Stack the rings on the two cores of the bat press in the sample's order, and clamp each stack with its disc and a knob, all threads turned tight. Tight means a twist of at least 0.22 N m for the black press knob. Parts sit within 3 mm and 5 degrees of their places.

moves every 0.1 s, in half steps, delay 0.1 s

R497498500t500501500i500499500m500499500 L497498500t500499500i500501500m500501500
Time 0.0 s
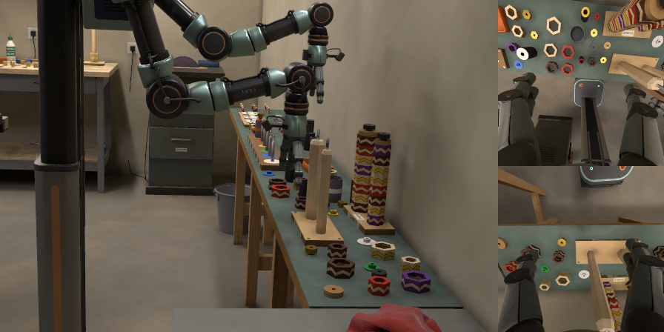C514 R531601646500600500487500599126t500425646i512574647m488574647e453556636 L552565739500600500513500401126t500575645i512426647m488426647e476531736

R506496486500500497500t500509500i500491500m500491500 L497502514497500500500t500491500i500509500m500509500
R517496465502502490500t500512500i500488500m500488500 L499506537493500498500t500488500i500512500m500512500
R532494440502504482500t500511500i500489500m500489500 L499510555489502500500t500489500i500511500m500511500
R540494425502504473500t500508499i500490499m500490499 L499510564487502498500t500491500i500511500m500511500
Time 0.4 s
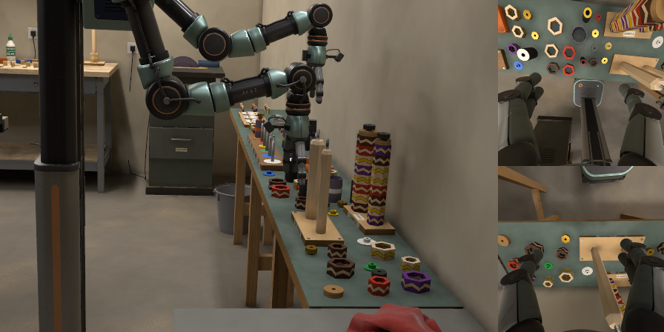C514 R534601642504600501488500599112t500435646i512564647m488564647e453556633 L552566744500600497513497401113t500566646i512436647m488436647e476532739

R546492417503504470500t500507500i500489500m500489500 L499516564493500498500t500493500i500511500m500511500
R543492420503506470500t500506500i500489500m500489500 L499526558501498499500t500494500i500511500m500511500
R535492432502504476500t500506500i500488500m500488500 L503532538508498500500t500494500i500511500m500511500
R528494444502502482500t500507500i500490500m500490500 L505538523513500502500t500494500i500511500m500511500
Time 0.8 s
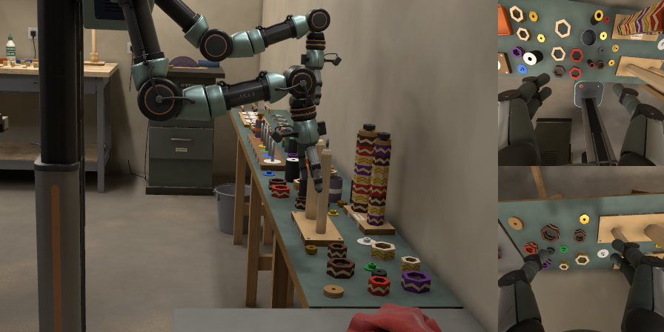C514 R543600627521598501491501600094t500442646i512553647m488553647e452555616 L553570755501600493513493401094t500558646i512446647m488446647e476533750

R517496465500502489500t500507500i500496500m500496500 L505528506511500500500t500493500i500511500m500511500
R508498485t500508500i500497500m500497500 L501512501t500492500i500511500m500511500
Rt500503500i500499500m500499500 Lt500491500i500505500m500505500
Rt500504500i500492499m500492499 Lt500491500i500505500m500505500
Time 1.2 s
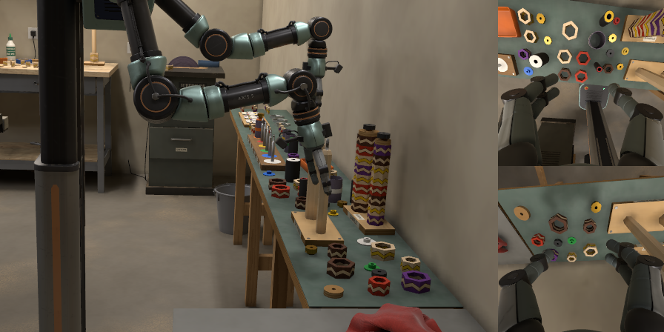C514 R547599619530595502493501600078t500450646i512545647m488545647e451554608 L554576757500600500513500401075t500550646i512459647m488459647e476532750

Rt500501500i500499500m500499500 Lt500491500
Ri500499500m500499500 Lt500492500
R497498500t500511499i500495500m500495500 Lt500495499i500507499m500507499
R494498500t500503500i500502500m500502500 L496496498i500501500m500501500
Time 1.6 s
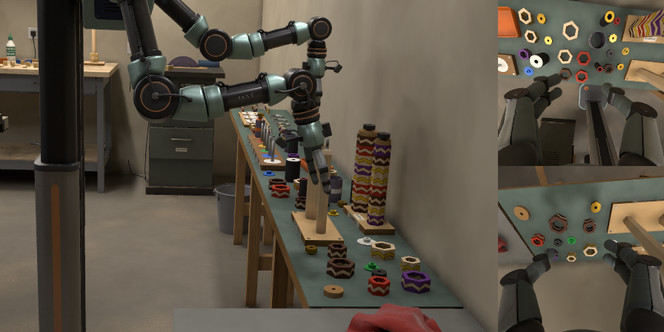C514 R547599619530595501493501600072t500452646i512542647m488542647e451554608 L554576758500600500513500401059t500539646i512463647m488463647e476532750

Ri500502500m500502500 Lt500494499i500505499m500505499
Rt500497500 L496498501t500499500i500498500m500498500
hold
hold
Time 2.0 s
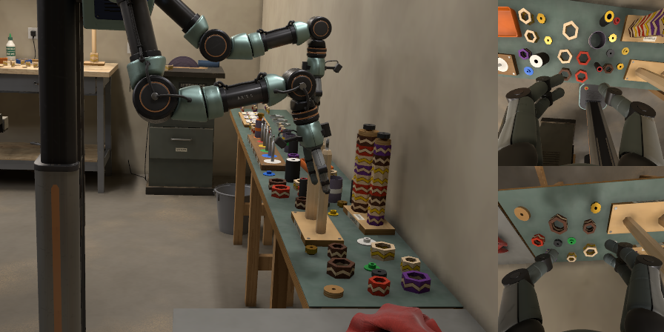C514 R547599619530595501493501600070t500456646i512543647m488543647e450554607 L554576758500600500513500401052t500535645i512466646m488466646e476533750

R503518489500500497500
R508542473502500493500 Lt500501500
R510566461502502485500
R514580454502504479500
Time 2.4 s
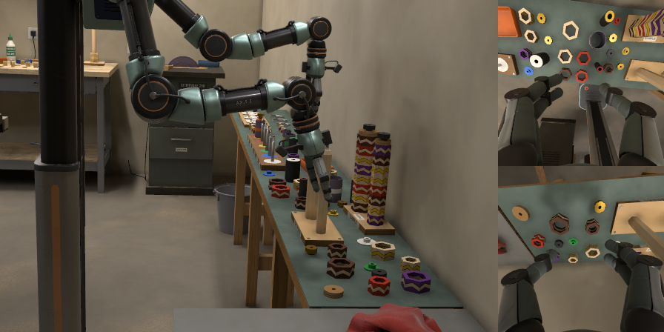C514 R548603617532595502493501600070t500455646i512543647m488543647e450554606 L554576758500600500513500401055t500536645i512465646m488465646e476533750

R515588451502504476500
R515584451501504475500
R516586455501504475500
R517586462502504476500
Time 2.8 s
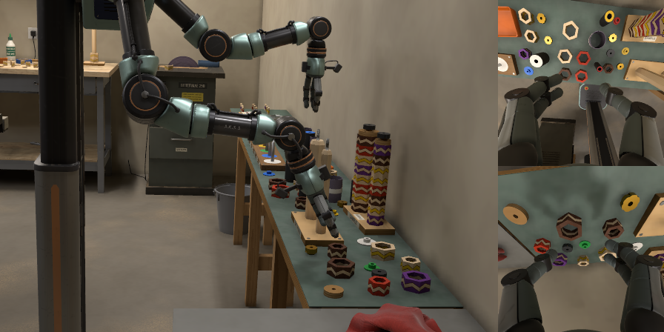C514 R552623606548588502496500600070t500455646i512543647m488543647e446553602 L554576758500600500513500401055t500537645i512465646m488465646e476533750

R518580475501504483500
R517568489499502490500
R514550501
R507534502
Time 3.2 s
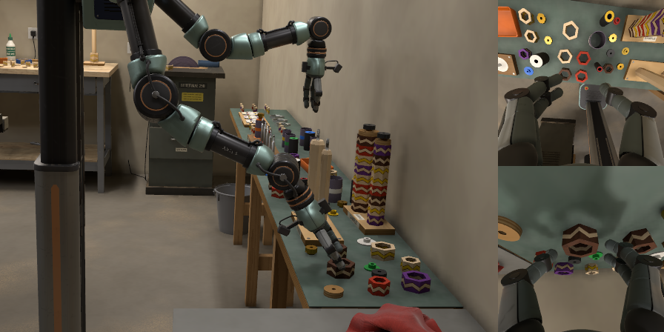C514 R556639601557582501498500600070t500455646i512543647m488543647e451553605 L554576758500600500513500401055t500537645i512465646m488465646e476533750

R503516500
hold
R499496501
hold
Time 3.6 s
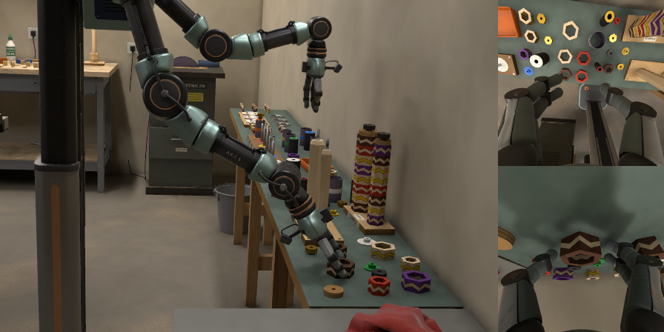C514 R557642601557582501498500600070t500455646i512543647m488543647e456552608 L554576758500600500513500401055t500537645i512465646m488465646e476533750

Rt500504500i500496500m500496500 L496500501
R499498501t500512500i500488500m500488500 L487506504
R500498500t500512500 L473514506
Rt500504500i500498500m500498500 L459524508
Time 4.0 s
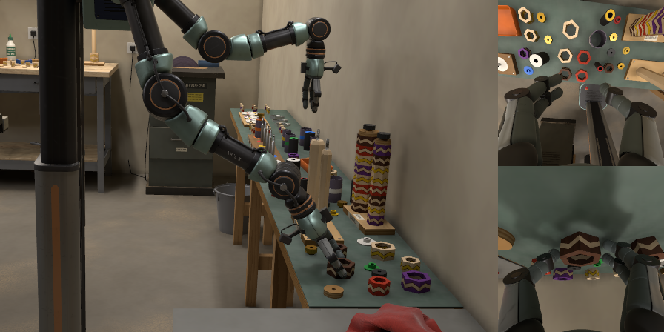C514 R557643601557582501498500600058t500462646i512537647m488537647e456553608 L553577758500600500513500401055t500537645i512465646m488465646e475533750

Rt500507499i500494499m500494499 L450532511
Rt500517496i500487498m500487498 L446536512
Rt500527492i500479495m500479495 L446536512
Rt500527491i500479495m500479495 L441540513
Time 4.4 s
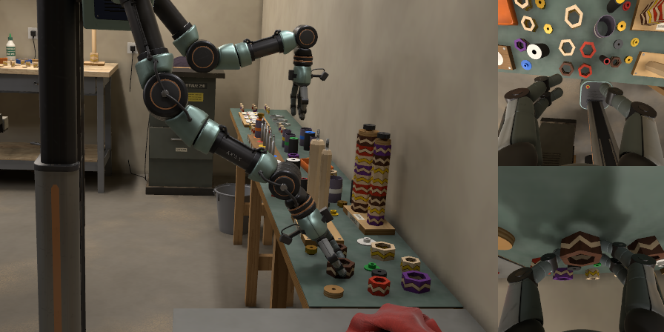C514 R557643601557582501498500600050t500466645i512534646m488534647e456552608 L543583760500600500513500401055t500537645i512465646m488465646e467541751

R499494501t500528491i500478494m500478494 L441540513
R499476501t500526492i500479495m500479495 L443538512
R497454503t500525492 L447534511
R492428512500492500500t500524493i500480495m500480495 L453530511
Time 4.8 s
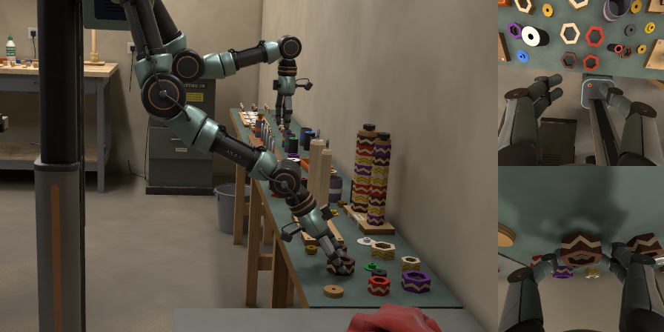C514 R557640601557582501498500600049t500467645i512533646m488533646e455553607 L532592763500600500513500401055t500537645i512465646m488465646e455549752

R488410525500484500500 L457528510
R483404543500478500500 L466522507
R478410556500476500500 L473516506
R475414567500474500500 L484508504
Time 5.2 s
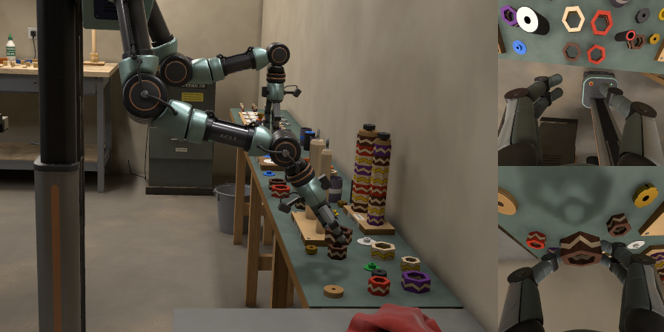C514 R555625606557582506489501599049t500467645i512533646m488533646e446553602 L525597764500600500513500401055t500537645i512465646m488465646e447553754

R476418568500474500500
R475420570501472501500
R473422571501470501500
R472422573501468499500
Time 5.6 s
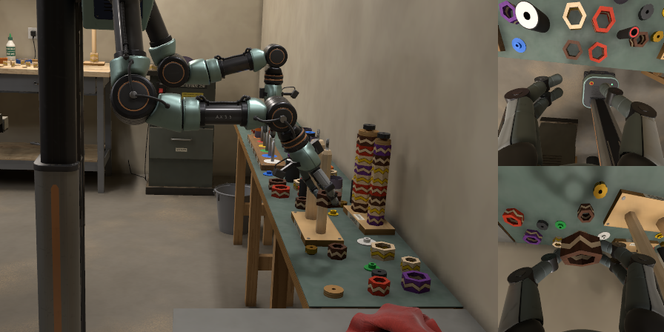C514 R550606622553583518467501595049t500467645i512533646m488533646e440554601 L523598765500600500513500401055t500537645i512465646m488465646e445553754

R473422571501468499500
R472420570501468501500
R472420570501470501500
R472420570501472499500
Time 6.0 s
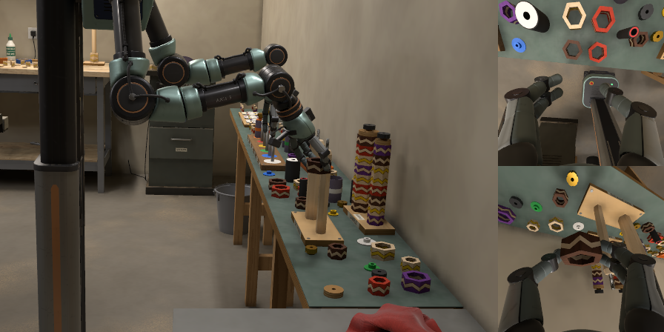C514 R544590637548583530447500585049t500467645i512533646m488533646e439555603 L523598765500600500513500401055t500537645i512465646m488465646e445553754

R472422570501476499500
R473426566500480500500
R474430563500482500500
R478442553500486500500
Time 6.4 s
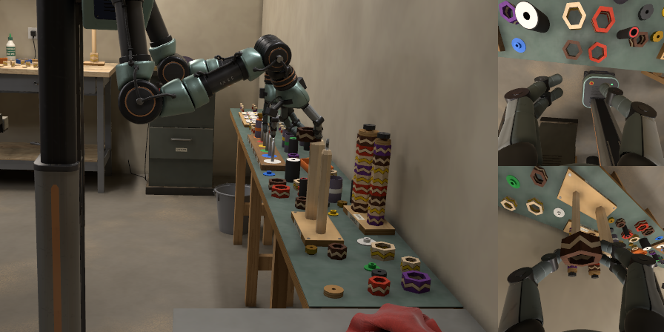C514 R539574651543582537434500575049t500467645i512533646m488533646e442557613 L523598765500600500513500401055t500537645i512465646m488465646e445553754

R484458539501490501500
R491478519
R494490505
hold
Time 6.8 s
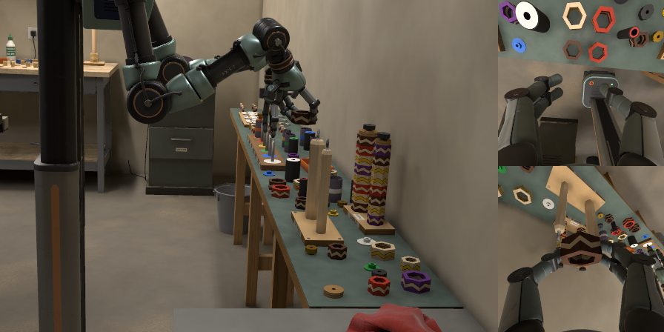C514 R537567659540582540430500571049t500467645i512533646m488533646e445558623 L523598765500600500513500401055t500537645i512465646m488465646e445553754

R497498497501500499500
hold
hold
R499498501t500523494i500481496m500481496
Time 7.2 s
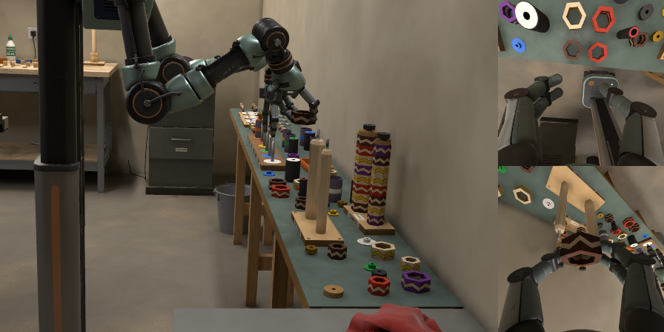C514 R537567658541582541430500571049t500467645i512533646m488533646e444558622 L523598765500600500513500401055t500537645i512465646m488465646e445553754

B505506497
B513516491
B523527483
B530536478
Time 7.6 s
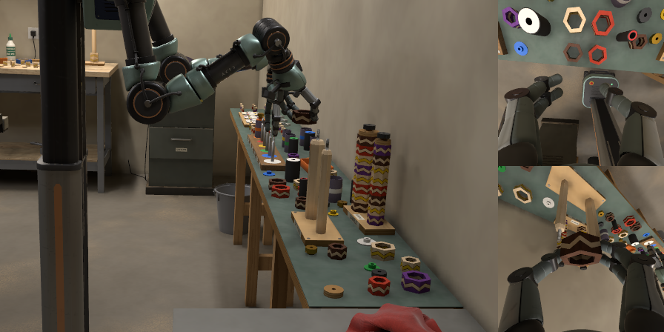C514 R538566659541581541431499572049t500467645i512533646m488533646e446558625 L526597766501600501511500401055t500537645i512465646m488465646e447553757

B537544474
B541548471
B541548471
B539545472
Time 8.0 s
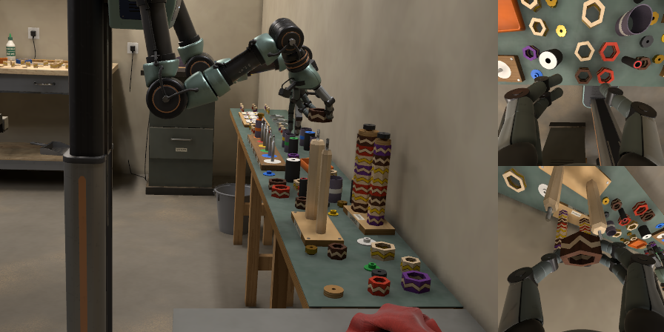C514 R550567671544582537436500577049t500467645i512533646m488533646e454558641 L546598778500600500504500400055t500537645i512465646m488465646e465553772

B535542474
B529534479
B521525485
B512513492
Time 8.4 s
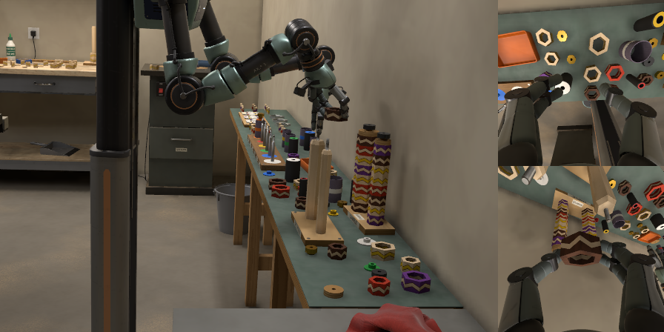C514 R561567679546582533442500581049t500467645i512533646m488533646e462558656 L564598786500600500497500400055t500537645i512465646m488465646e483553787

hold
hold
hold
hold
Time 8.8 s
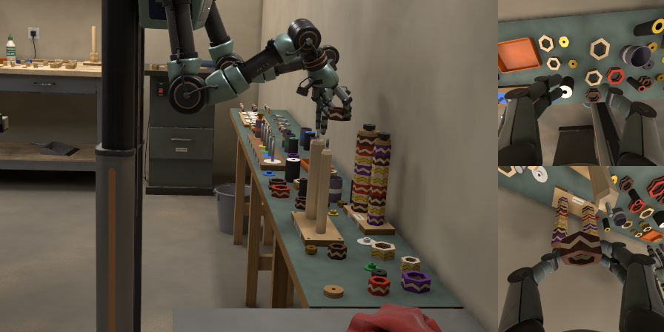C514 R561567679547582533443500582049t500467645i512533646m488533646e464558659 L566598786500600500496500400055t500537645i512465646m488465646e487553789

hold
hold
hold
hold
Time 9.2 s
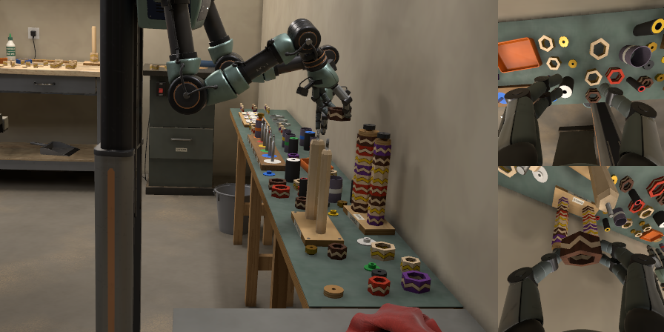C514 R562567679547582533443500582049t500467645i512533646m488533646e465558659 L566598786500600500496500400055t500537645i512465646m488465646e488553789

hold
R477504508
R463512518
R454518527
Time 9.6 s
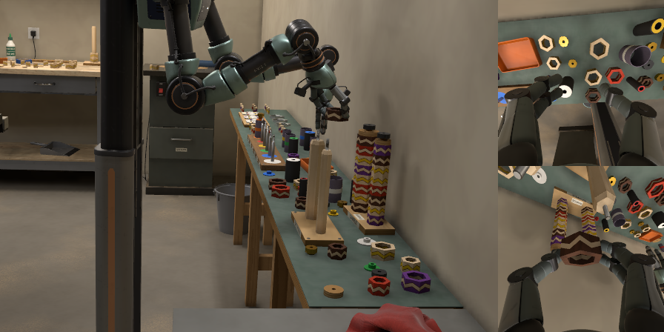C514 R561567680547582533443500582049t500467645i512533646m488533646e464558660 L566598786500600500496500400055t500537645i512465646m488465646e487553789

R452518528 L500498503
R457516524
R468512516
R483506508
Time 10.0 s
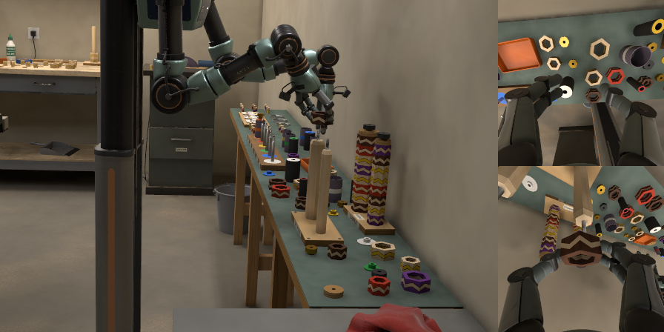C514 R551571685547582533443500582049t500467645i512533646m488533646e453559670 L566598787500600500496500400055t500537645i512465646m488465646e488553789

R493502501
hold
hold
hold
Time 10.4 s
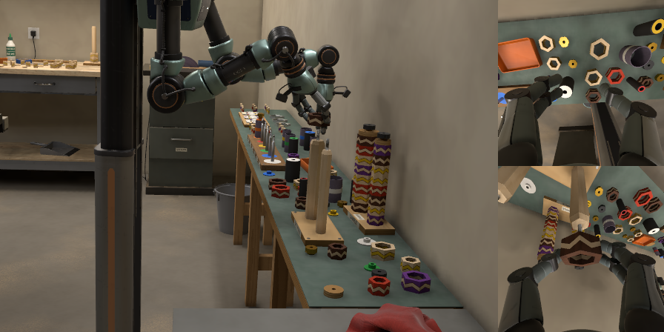C514 R550572686547582533443500582049t500467645i512533646m488533646e450559673 L566598786500600500496500400055t500537645i512465646m488465646e488553789

hold
R499526501
R500552500
R500560500
R497550500
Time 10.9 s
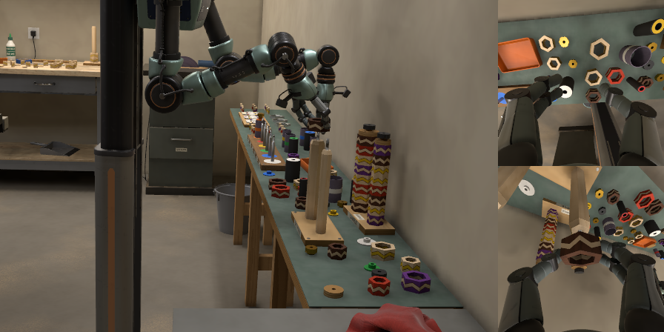C514 R550578686547582533442500582049t500467645i512533646m488533646e448559672 L566598787500600500496500400055t500537645i512465646m488465646e488553789

R497554500
R497564500
R497584500
R499598499
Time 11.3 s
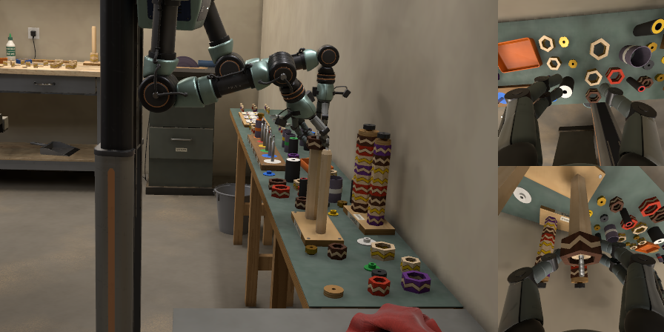C514 R550590686547582533443499582049t500467645i512533646m488533646e445558672 L566598786500600500496500400055t500537645i512465646m488465646e488553789

R499610499
R497610500
R497610500
R499608499499502499500
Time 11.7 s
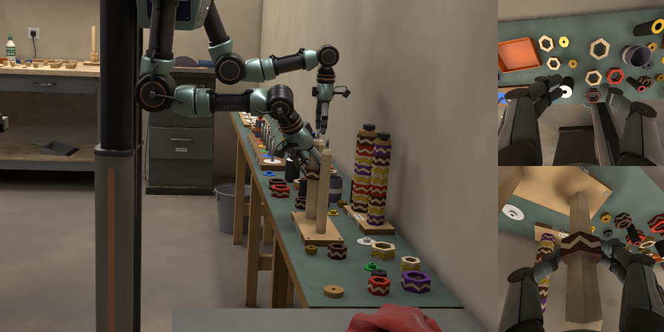C514 R550609686547582533442499582049t500467645i512533646m488533646e443558670 L566598786500600500496500400055t500537645i512465646m488465646e488553789

R499596499
R499578501
R497558500
R499540499
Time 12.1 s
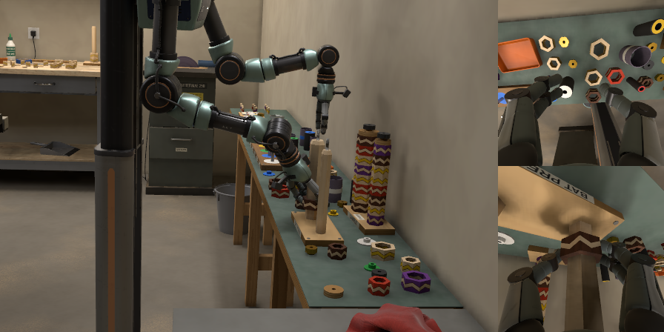C514 R550632686547582533443500582049t500467645i512533646m488533646e447559669 L566598786500600500496500400055t500537645i512465646m488465646e488553789

R499520499
hold
hold
hold
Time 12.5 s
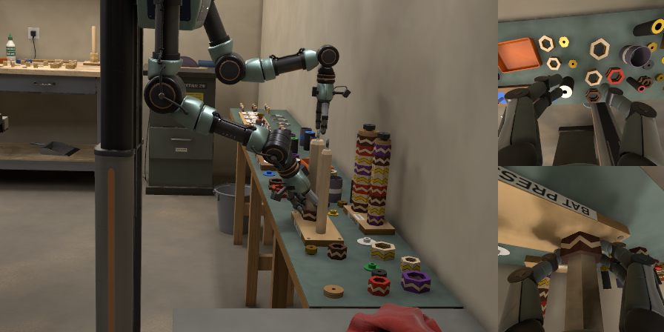C514 R550638686547582533443500582049t500467645i512533646m488533646e449559669 L566598787500600500496500400055t500537645i512465646m488465646e488553789

hold
R500498500
hold
Rt500522494
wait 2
R500500500t500512498i500490499m500490499 L496498498
R499502499t500501500i500499500m500499500
R499500499t500498500i500501500m500501500 L496498498
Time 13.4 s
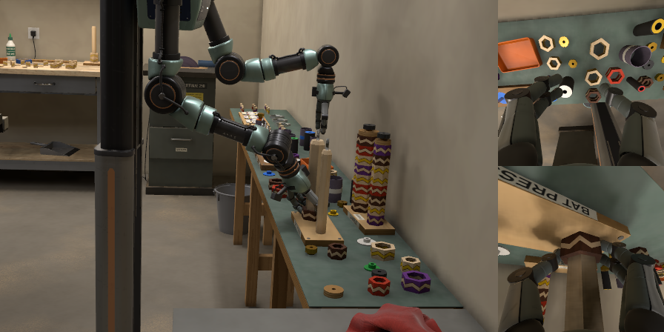C514 R550638686547582533443500582049t500467645i512533646m488533647e449559669 L566598786500600500496500400055t500537645i512465646m488465646e488553789

R497496497t500497500i500503500m500503500 L497498497
R485484490t500497500i500504500m500503500
R468468478t500492500i500508500m500508500
R453446467503500500500t500492500i500508500m500508500
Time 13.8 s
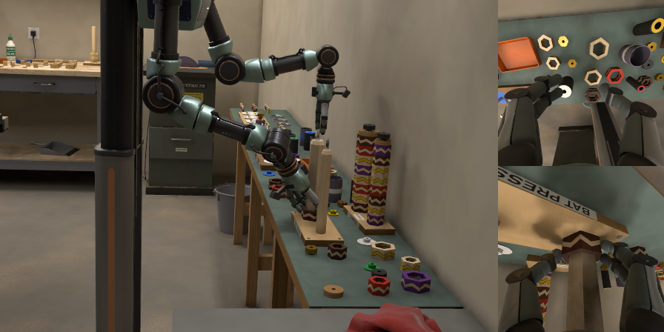C514 R548636685547582533443500582056t500463645i512537647m488537647e448559669 L566598786500600500496500400055t500537645i512465646m488465646e487553789

R446422465506500503500i500506500m500506500 L494496500
R457404474505500506500
R474392483505500506500
R492386491504500504500
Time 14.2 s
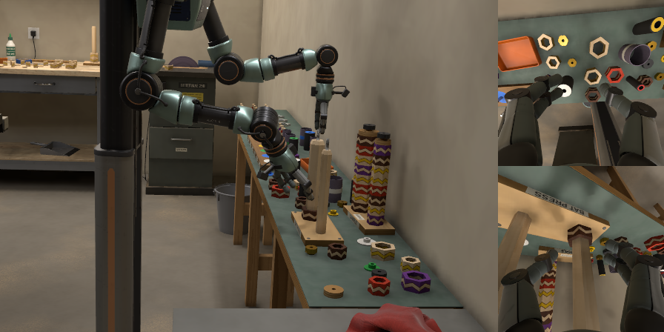C514 R540622679546582535443497582070t500456645i512544647m488543647e435557662 L565598786500600500496500400055t500537645i512465646m488465646e487553789

R504386496504500504500
R516384496504502504500
R524386494504502504500
R534390490504502504500
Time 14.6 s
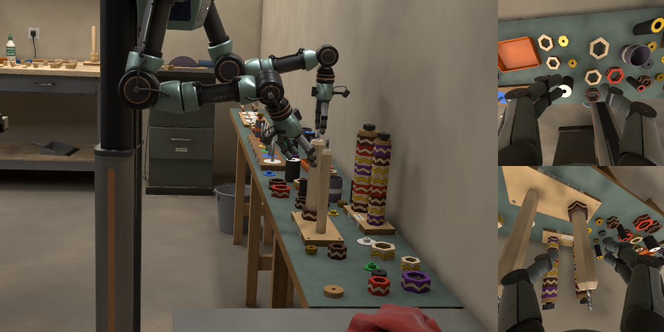C514 R541596678543582537444492583070t500456645i512544647m488543647e435556655 L566598786500600500496500400055t500537645i512465646m488465646e487553789

R547398483504504504500
R563422471503506503500
R578444458500506503500
R581482444499508501500
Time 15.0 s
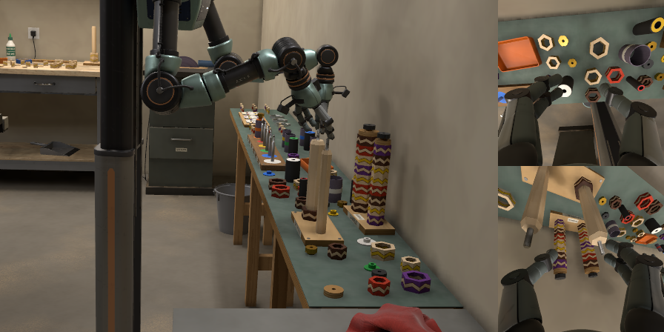C514 R552577673542583537447489584070t500456645i512544647m488543647e450556646 L566598786500600500496500400055t500537645i512465646m488465646e487553789

R582510435499508499500
R570538432497508497500
R565554429496508496500
R556566429495508494500
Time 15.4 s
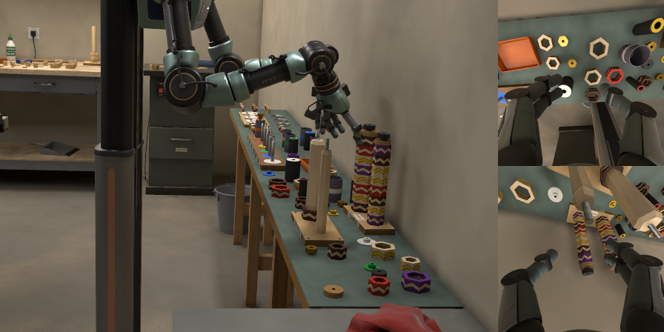C514 R568581659544583534452490587070t500456645i512544647m488543647e464553638 L566598786500600500496500400055t500537645i512465646m488465646e487553789

R551572428495508494500
R547576430495508494500
R542576431495508494500
R537578431493508493500 L499498501
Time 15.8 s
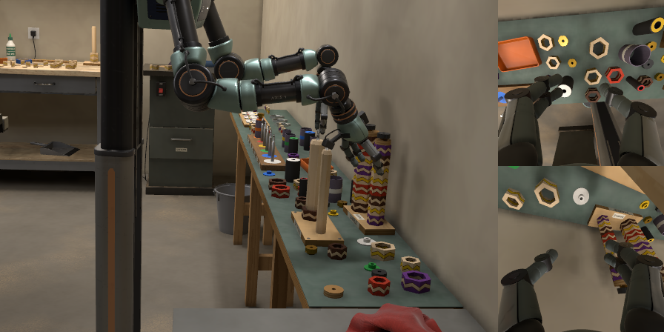C514 R579596644548583529456494590070t500456645i512544647m488543647e471550635 L566598786500600500496500400055t500537645i512465646m488465646e487553789

R531572436493508493500
R523560449493506495500
R517544462494504497500
R506524480
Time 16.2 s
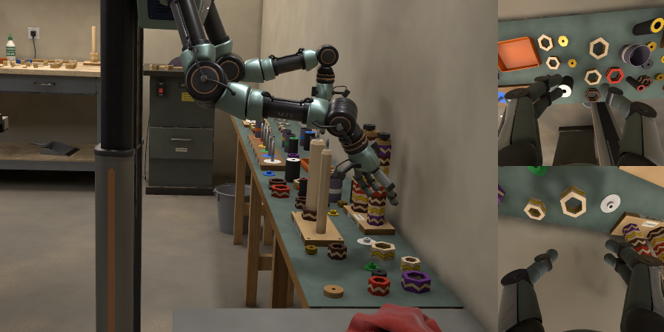C514 R585609632552582524460499592070t500456645i512544647m488543647e478548635 L566598786500600500496500400055t500537645i512465646m488465646e487553789

R500506494
hold
hold
hold
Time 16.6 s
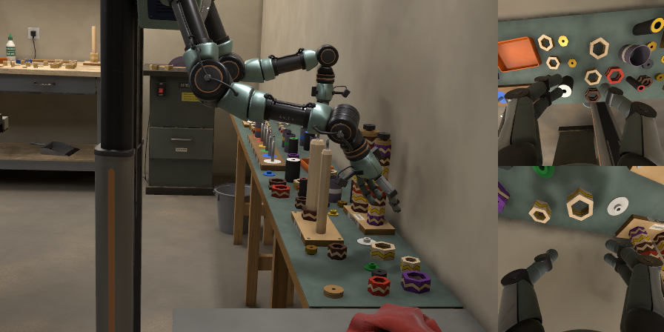C514 R587612629553582522461500592070t500456645i512544647m488543647e480547635 L566598786500600500496500400055t500537645i512465646m488465646e487553789

hold
hold
R497496503
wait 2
R499498501
hold
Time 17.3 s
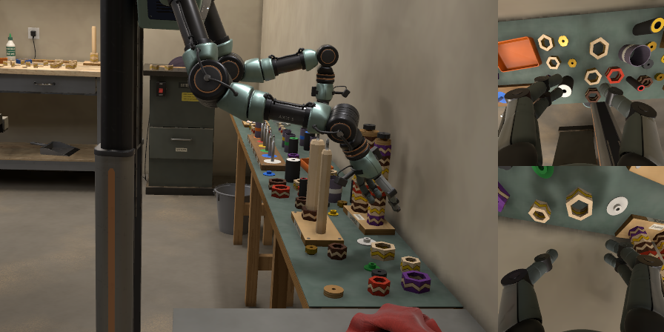C514 R586612630553582522461500592070t500456645i512544647m488543647e479548635 L566598786500600500496500400055t500537645i512465646m488465646e487553789

R499502501 L499502501
R499514501e503516500 L499516501e503516500
R499532501e503534500 L499532501e503534500
R499546501e504546502 L496548501e501546499
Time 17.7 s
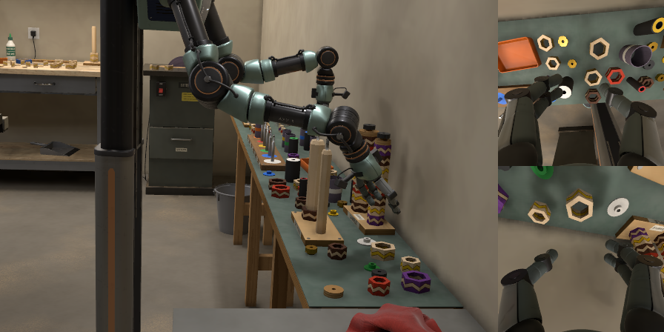C514 R587613630553582522461500592070t500456645i512544647m488543647e480548635 L566599786500600500496500400055t500537645i512465646m488465646e487554789

R499552501e506544503 L499552501e501544499
R497550500e504544502 L497552500e501544499
R497542500e503542500 L497542500e501542499
R497538500e503542500 L497540500e503542500
